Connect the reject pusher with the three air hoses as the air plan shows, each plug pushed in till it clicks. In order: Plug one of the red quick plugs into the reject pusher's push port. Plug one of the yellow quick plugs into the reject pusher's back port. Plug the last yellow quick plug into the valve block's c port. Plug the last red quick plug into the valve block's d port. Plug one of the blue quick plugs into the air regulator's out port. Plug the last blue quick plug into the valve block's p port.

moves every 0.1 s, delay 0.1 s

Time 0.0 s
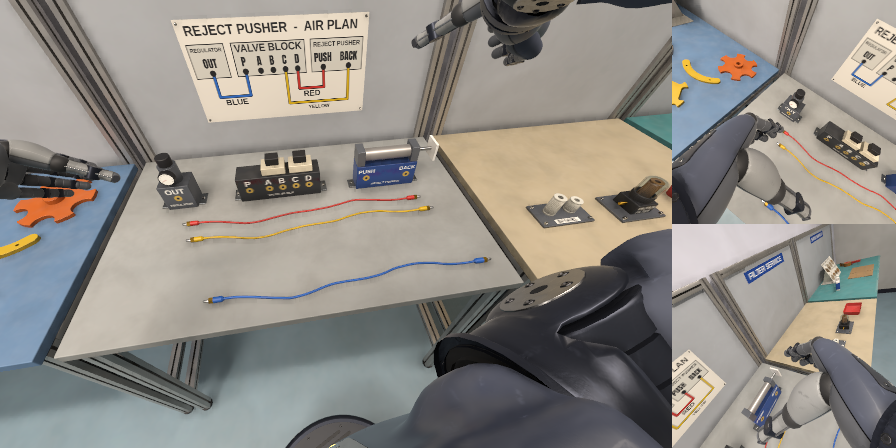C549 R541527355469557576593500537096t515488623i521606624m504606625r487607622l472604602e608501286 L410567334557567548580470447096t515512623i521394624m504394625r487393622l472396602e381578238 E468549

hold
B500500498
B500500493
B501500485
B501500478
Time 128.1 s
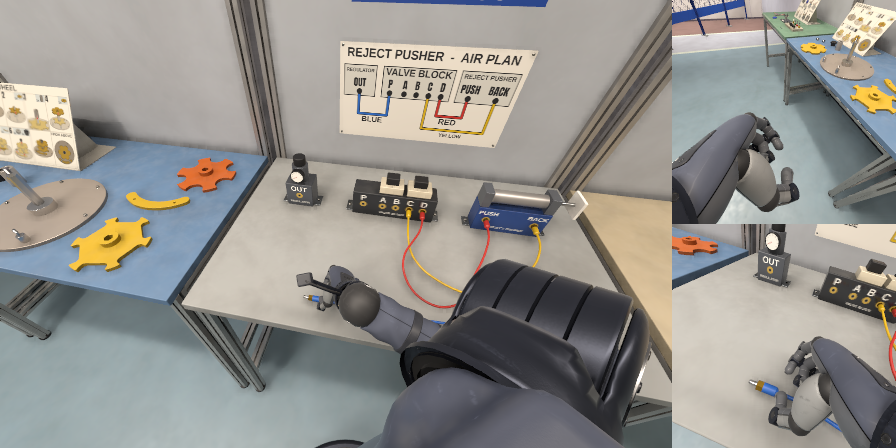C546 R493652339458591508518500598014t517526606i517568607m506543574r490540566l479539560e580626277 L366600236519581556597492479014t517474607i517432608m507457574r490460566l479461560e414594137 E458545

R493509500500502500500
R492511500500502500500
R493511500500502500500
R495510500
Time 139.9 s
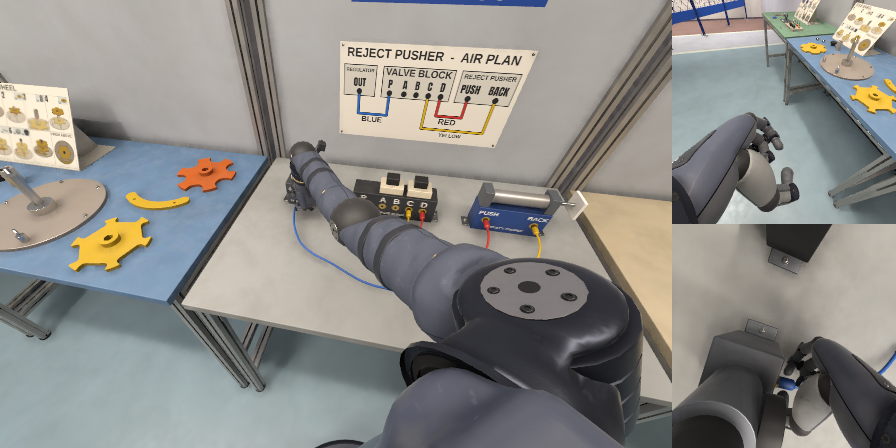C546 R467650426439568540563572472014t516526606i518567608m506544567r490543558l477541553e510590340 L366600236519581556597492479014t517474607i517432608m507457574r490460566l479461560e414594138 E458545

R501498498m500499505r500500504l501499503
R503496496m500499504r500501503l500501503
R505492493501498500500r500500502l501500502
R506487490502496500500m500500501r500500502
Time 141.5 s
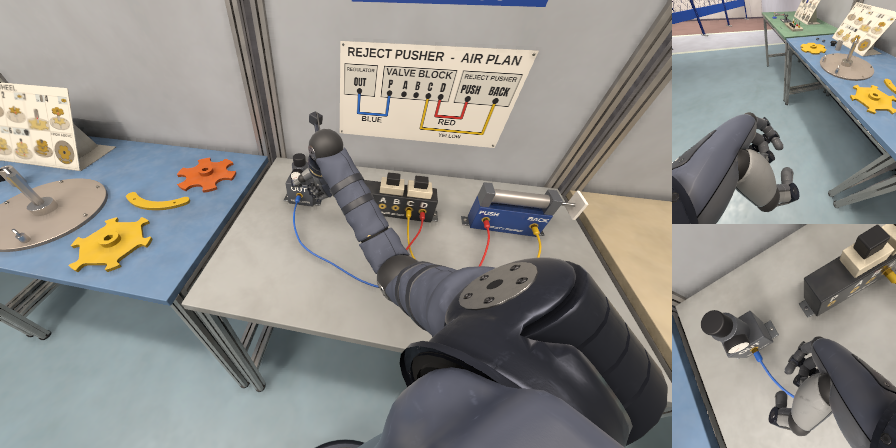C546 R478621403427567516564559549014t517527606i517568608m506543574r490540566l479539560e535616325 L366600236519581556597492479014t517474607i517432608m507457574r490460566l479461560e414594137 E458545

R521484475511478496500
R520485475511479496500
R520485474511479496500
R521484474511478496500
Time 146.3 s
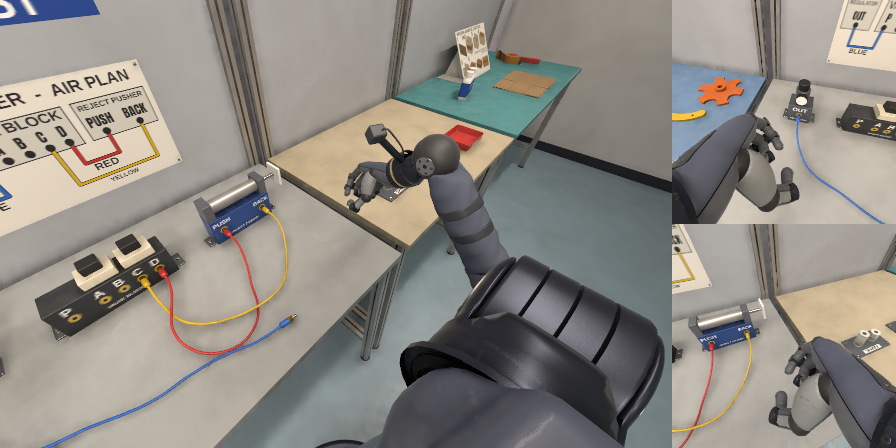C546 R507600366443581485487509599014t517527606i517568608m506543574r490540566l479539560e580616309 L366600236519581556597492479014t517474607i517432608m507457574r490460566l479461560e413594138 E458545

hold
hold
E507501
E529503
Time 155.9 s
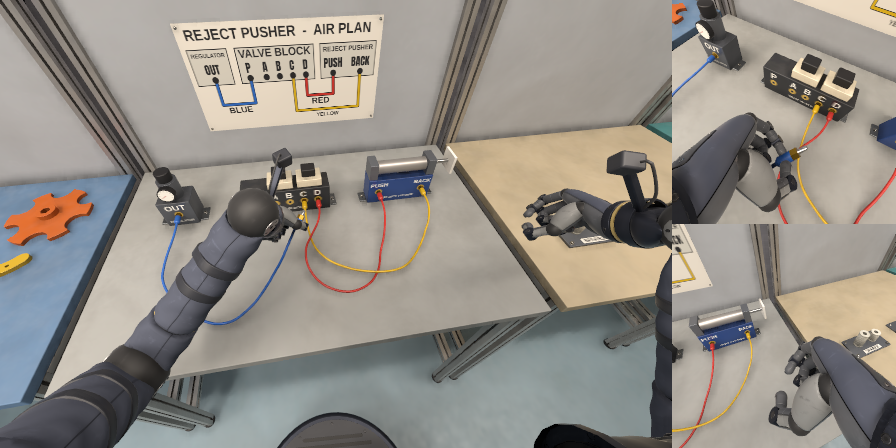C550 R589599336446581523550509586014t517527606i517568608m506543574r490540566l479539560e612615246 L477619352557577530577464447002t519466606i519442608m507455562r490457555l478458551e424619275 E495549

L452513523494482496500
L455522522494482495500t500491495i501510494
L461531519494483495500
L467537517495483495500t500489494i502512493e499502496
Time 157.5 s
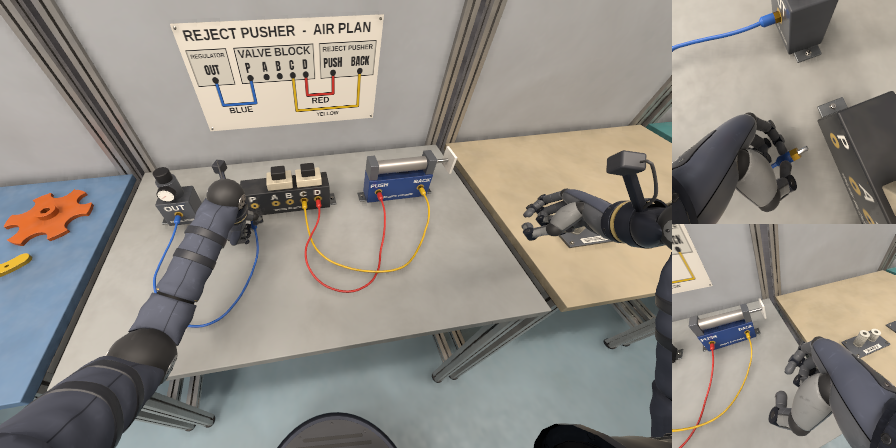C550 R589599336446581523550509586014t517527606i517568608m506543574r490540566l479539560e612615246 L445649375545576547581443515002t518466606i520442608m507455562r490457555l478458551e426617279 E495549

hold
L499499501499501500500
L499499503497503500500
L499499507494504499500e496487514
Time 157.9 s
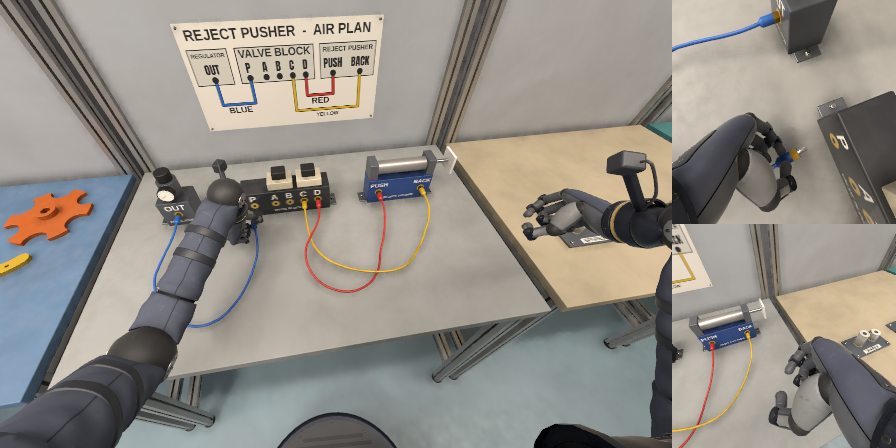C550 R589599336446581523550509586014t517527606i517568608m506543574r490540566l479539560e612615246 L444649375546576546581443514002t518466606i518443608m507455562r490457555l478458551e426616279 E495549

L500499509492505498500e494481520
L498499511491505498500t500491495i502510494e498479521
L498499511492505499500i502509495
L499498510494505499500t500490494i502511493
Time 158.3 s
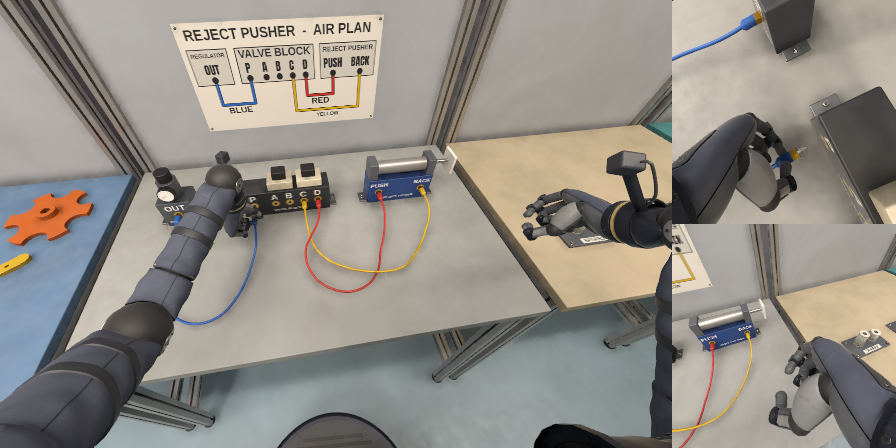C550 R589599336446581523550509586014t517527606i517568608m506543574r490540566l479539560e612615246 L444649379550580533581443515002t518466606i518442608m507455562r490457555l478458551e425609287 E495549

L499499508496503499500t500492496i502509495
L499499506498501500500
L499499504
L500500502
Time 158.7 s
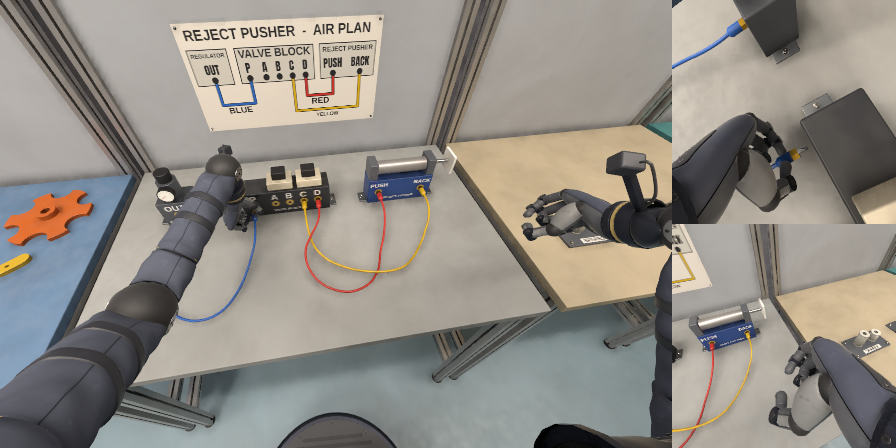C550 R589599336446581523550509586014t517527606i517568608m506543574r490540566l479539560e612615246 L444649382552581527581443515002t518466606i519442608m507455562r490457555l478458551e427604293 E495549

hold
hold
hold
L499499501
L498498502
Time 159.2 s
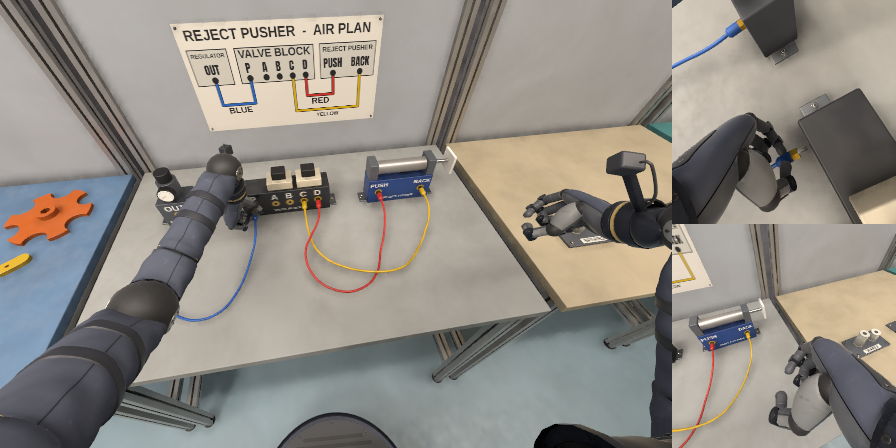C550 R589599336446581523550509586014t517527606i517568608m506543574r490540566l479539560e612615246 L444649382552581527581443515002t518466606i519442608m507455562r490457555l478458551e427603293 E495549

L499498502
hold
L500500502
L499500503
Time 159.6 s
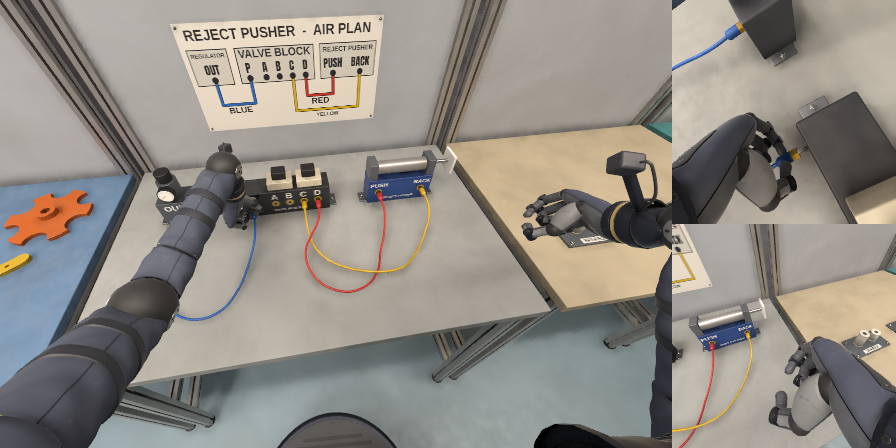C550 R589599336446581523550509586014t517527606i517568608m506543574r490540566l479539560e612615246 L443648383552581527581443515002t518466606i519442608m507455562r490457555l478458551e427603294 E495549

L499500504
L499500504
L499499504
L498499503t501491495i502510493
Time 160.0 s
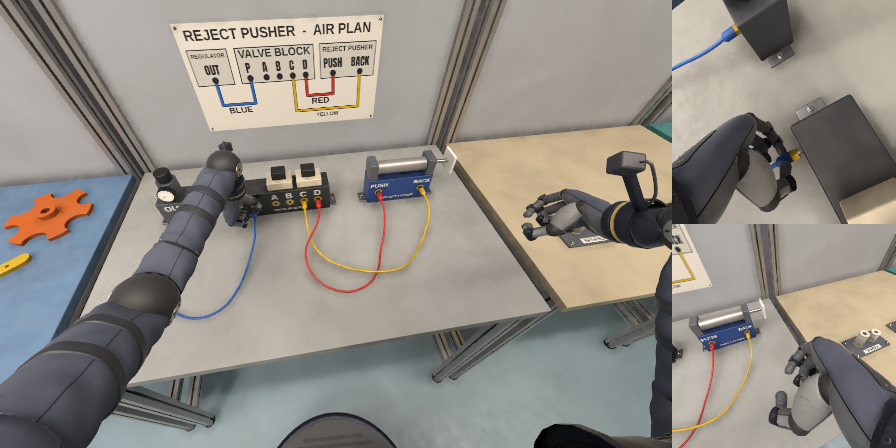C550 R589599336446581523550509586014t517527606i517568608m506543574r490540566l479539560e612615246 L443649384552581527581443515002t518466606i519442608m507455562r490457555l478458551e428601295 E495549

L499500503
L499500502t502489494i502512492
Lt502487493i501514491
Lt502485492i501516489
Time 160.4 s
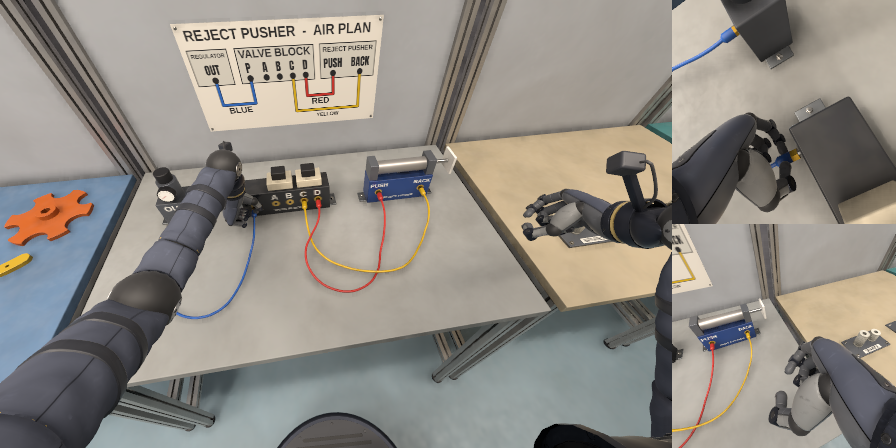C550 R589599336446581523550509586014t517527606i517568608m506543574r490540566l479539560e612615246 L443649385552581527581443516003t518466606i522442609m507455562r490457555l478458551e429601296 E495549

Lt503483490i500518487
L500499501t504482489
L499500502t504481489i504518487
L499501504
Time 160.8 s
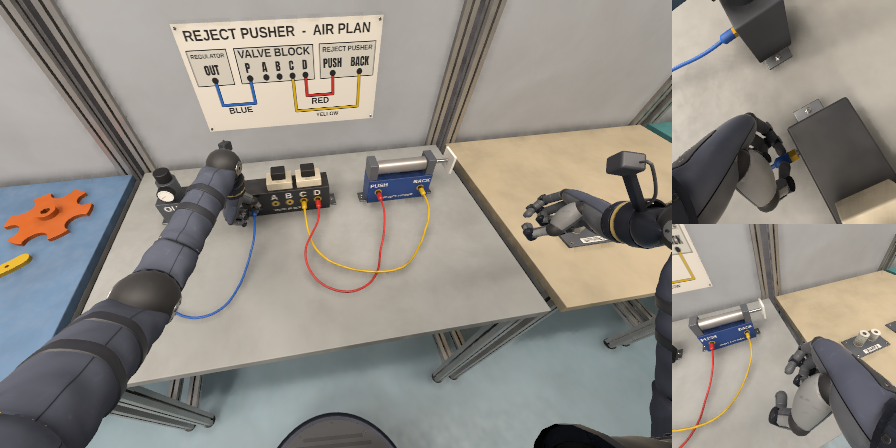C550 R589599336446581523550509586014t517527606i517568608m506543574r490540566l479539560e612615246 L443648385552581527581443515002t516466606i518443608m507455562r490457555l478458551e428600296 E495549

L498500507
L498500508
L498500508
L498500510500500500500
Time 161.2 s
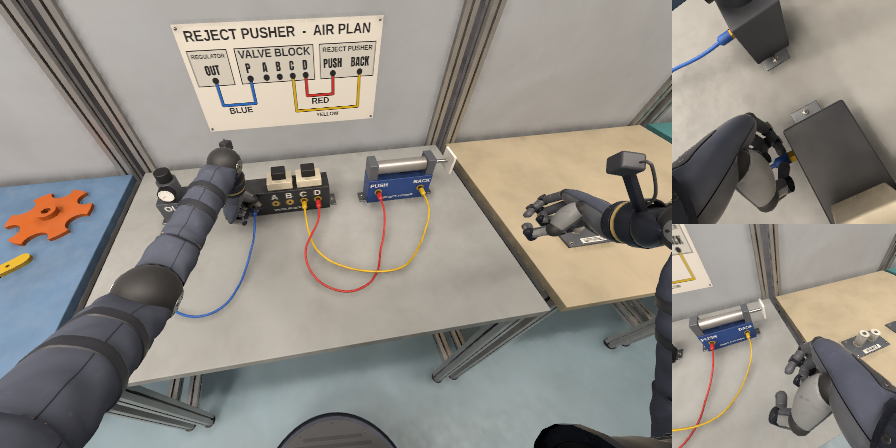C550 R589599336446581523550509586014t517527606i517568608m506543574r490540566l479539560e612615247 L442649387552581527581443515002t516466606i518442608m507455562r490457555l478458551e429599298 E495549

L498500511
L498499512
L498499511
L498499511
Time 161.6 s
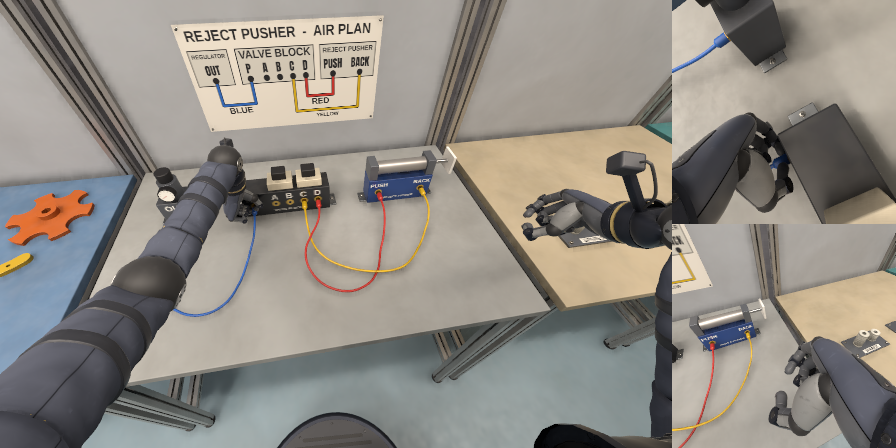C549 R589599336446581523550508586014t517527606i517568608m506543574r490540566l479539560e612615247 L442649389552581526581443516002t514466606i518442608m507455562r490457555l478458551e431596300 E495549

hold
hold
hold
hold
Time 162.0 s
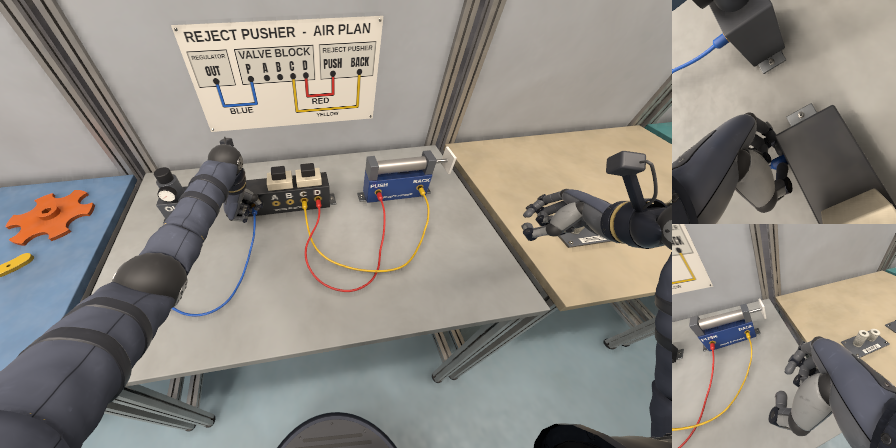C549 R589598336446581523550508586014t517527606i517568608m506543574r490540566l479539560e612615247 L442649390552581526581443516002t513466606i518442608m507455562r490457555l478458551e431595301 E495549

L499500504
L500499499
L501500495
L501500493
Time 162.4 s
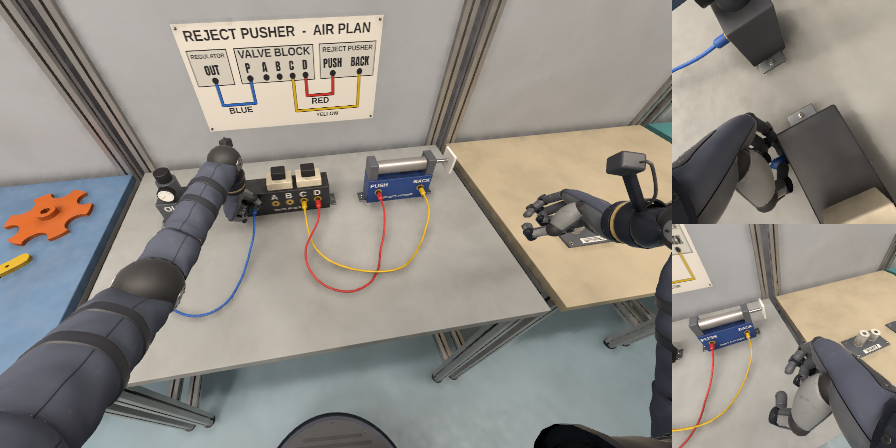C550 R589599336446581523550509586014t517527606i517568608m506543574r490540566l479539560e612615246 L442648389552581527581443516002t514466606i518442608m507455562r490457555l478458551e430596299 E495549

L501500493t504485491i503515490
hold
Lt502483489i504517489
Lt502481488i504518487
Lt501485492i503514491
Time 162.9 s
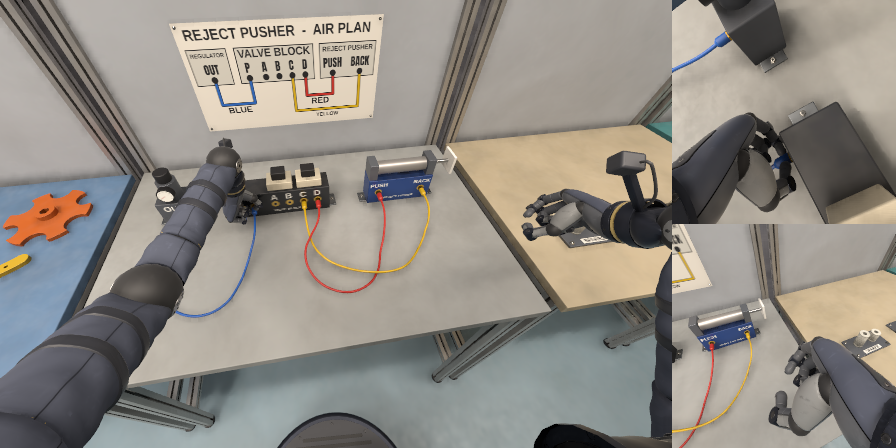C550 R589599335446581523550509586014t517527606i517568608m506543574r490540566l479539560e612615246 L442648387552581527581443515002t517466607i518443608m507455562r490457555l478458551e430598297 E495549

L500500497t500495497i501505497
Lt500501500i500499500
Lt500502500i500498500
Lt500504502i500497500
Lt500505501i500495500
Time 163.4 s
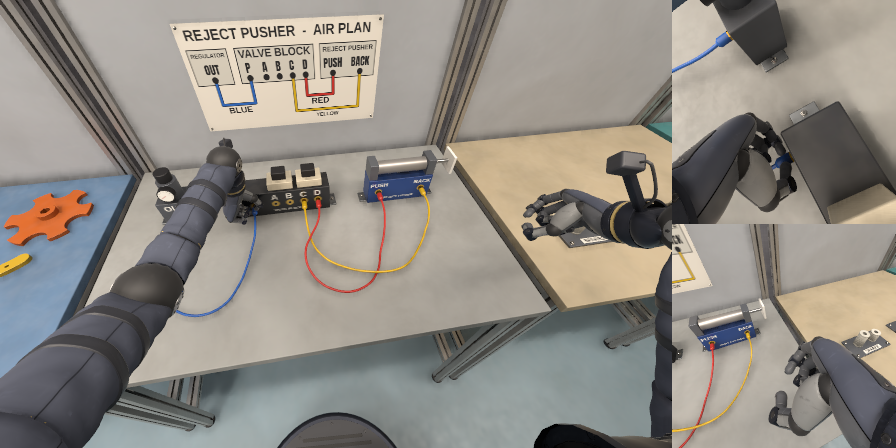C550 R589599336446581523550509586014t517527606i517568608m506543574r490540566l479539560e612615246 L442648387552581527581443515004t518467607i518442608m507455562r490457555l478458551e430598298 E495549

Lt499507500i499491500m500501505r500502504l500502504
Lt500504499m500502507l500501503
Lm500501508r500502507l501502506
L500499499i500499499m500500506r500500504l501501502
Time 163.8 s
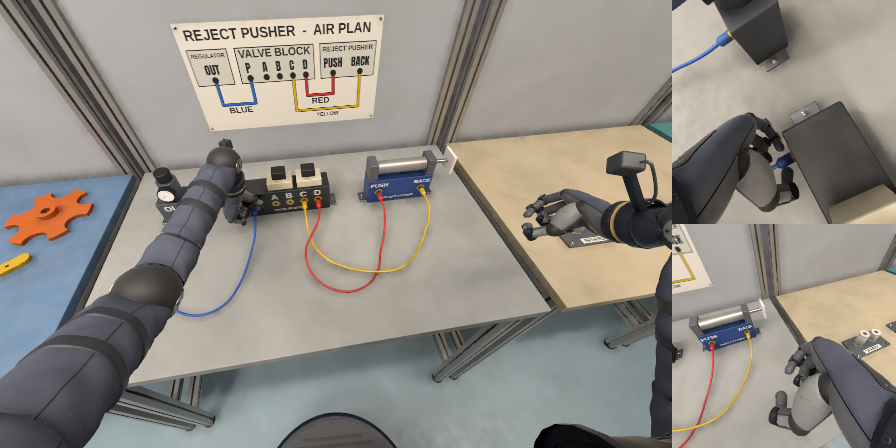C550 R589599336446581523550509586014t517527606i517568608m506543574r490540566l479539560e612615246 L442648387552581527581443515013t517473607i518435608m507456565r490458557l478459552e430598297 E495549

L499498498m500500505r500500502l500500502
L497495496r500500502l500500502
L496490492501501500500
L495485488501502500500r500500502
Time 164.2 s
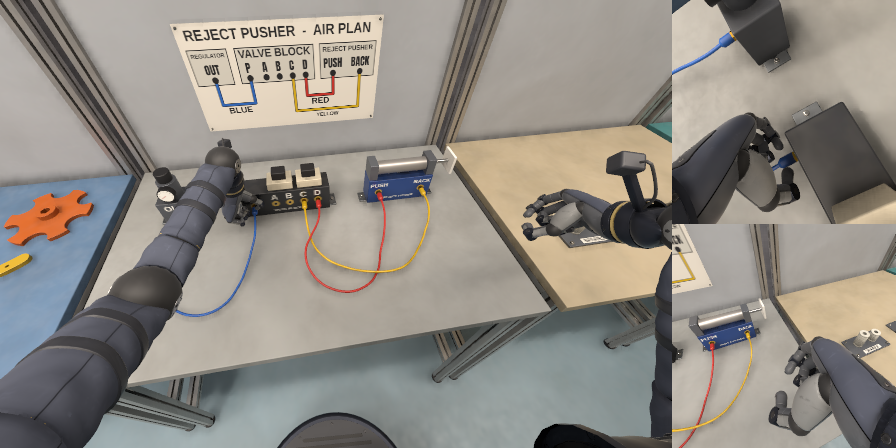C550 R589599336446581523550509586014t517527606i517568608m506543574r490540566l479539560e612615246 L442647386552581527581443515015t518474607i518432607m507457573r490459562l478460556e429599297 E495549

L495478483502504501500r500500502l501500502
L496473478504506502500
L495469474506508503500e475512480
L495465471507510504500r500501501e472509480
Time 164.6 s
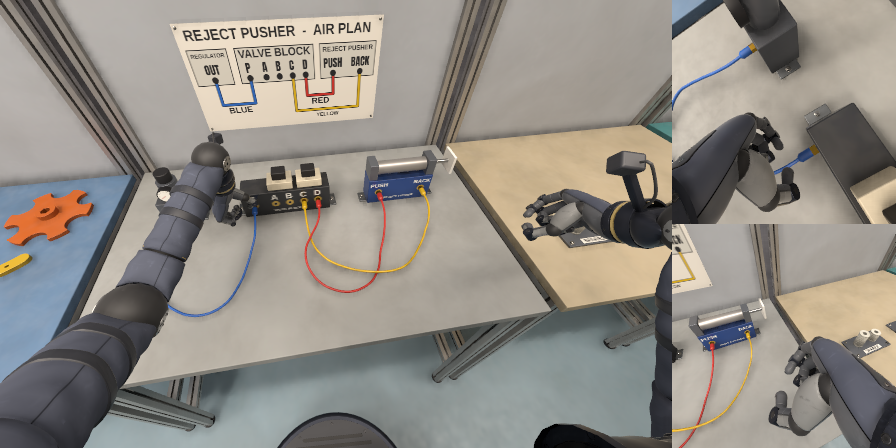C550 R589599336446581523550509586014t517527606i517568608m506543574r490540566l479539560e612615246 L440638379552581527583444509015t518474607i518432607m507457574r490459565l479461559e422604291 E495549

L493463469507511504500
L491463469507511504500
L489462469507511504500
L489463469507511504500e473496483
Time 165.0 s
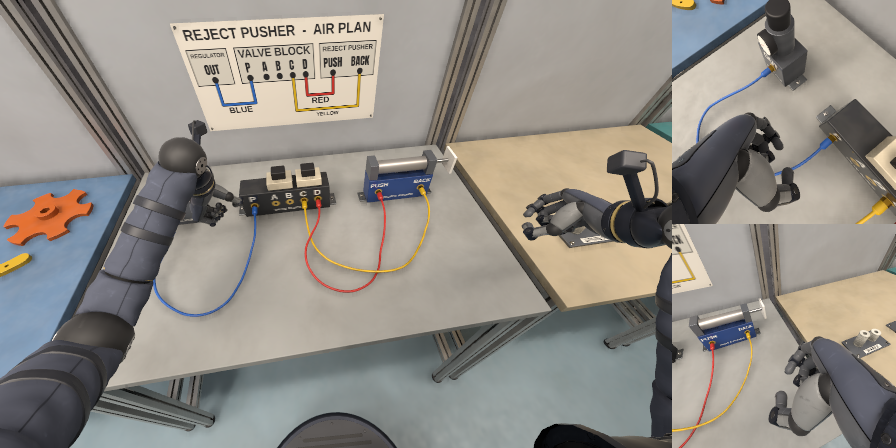C550 R589598336446581523550509586014t517527606i517568608m506543574r490540566l479539560e612615246 L437622366551581529586450490015t518474607i518432607m507457574r490460566l479461559e411607282 E495549

L489466472506510503500e468488485
L491472477505509503500e466482487
L493479484504507502500e473483490
L496487490502504501500e483488494
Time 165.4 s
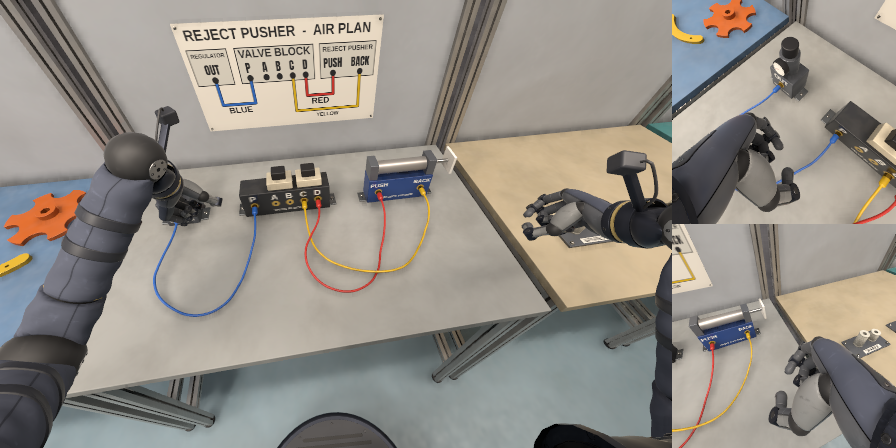C550 R589599336446581523550509586014t517527606i517568608m506543574r490540566l479539560e612615246 L433608354550582530586457473015t518474607i518432607m507457574r490460566l479461559e398603275 E495549

L499494495
L500498498500501500500
hold
hold
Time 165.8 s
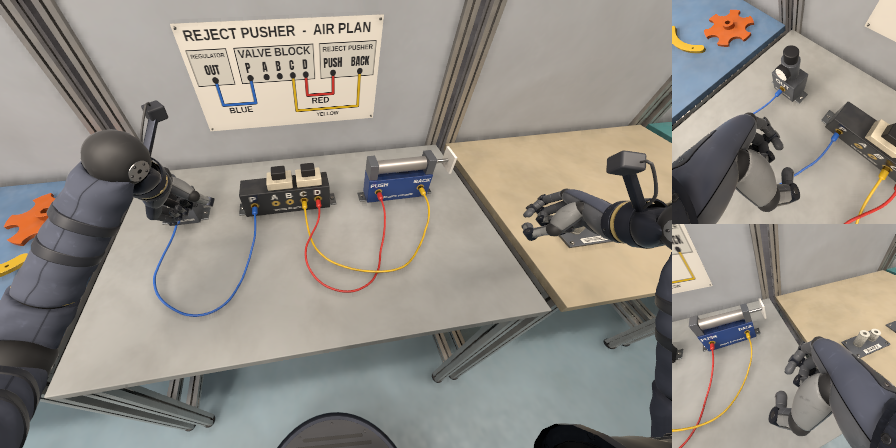C550 R589599336446581523550509586014t517527606i517568608m506543574r490540566l479539560e612615246 L432605351550581529586459469015t518474607i518432607m507457574r490460566l479461559e393600273 E495549

hold
hold
hold
hold
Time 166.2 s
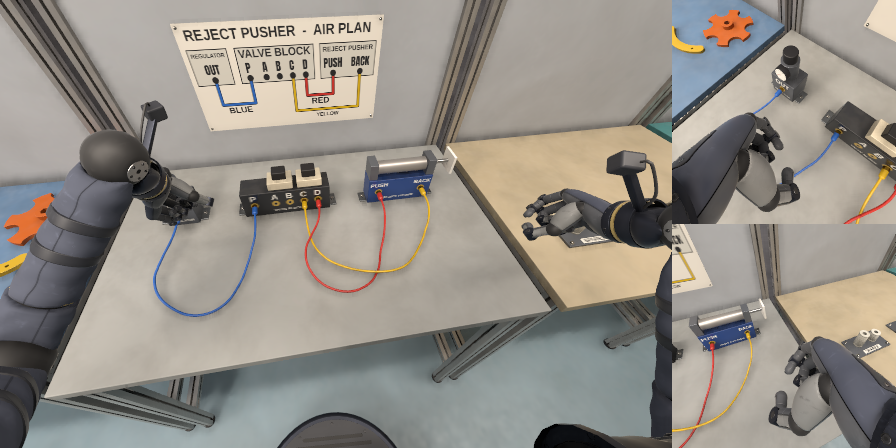C550 R589599336446581523550509586014t517527606i517568608m506543574r490540566l479539560e612615246 L432605351550581529585458469015t518474607i518432607m507457574r490460566l479461559e393600273 E495549

hold
hold
hold
hold
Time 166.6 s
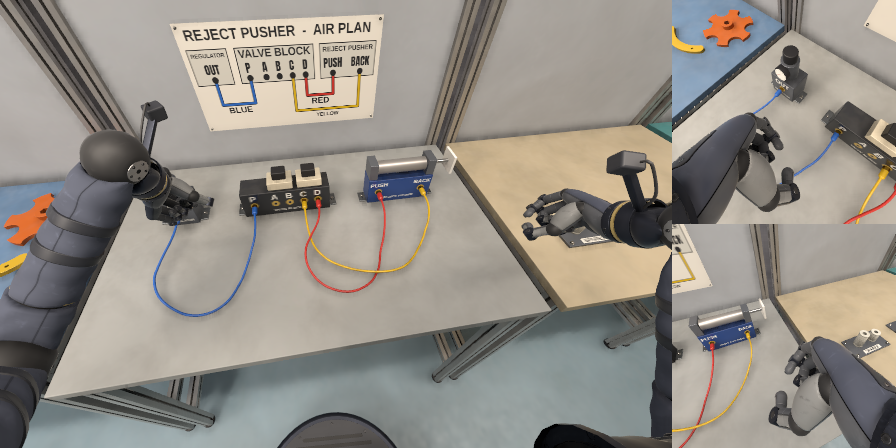C550 R589599336446581523550509586014t517527606i517568608m506543574r490540566l479539560e612615246 L432605351550581529585458469015t518474607i518432607m507457574r490460566l479461559e393600273 E495549

done
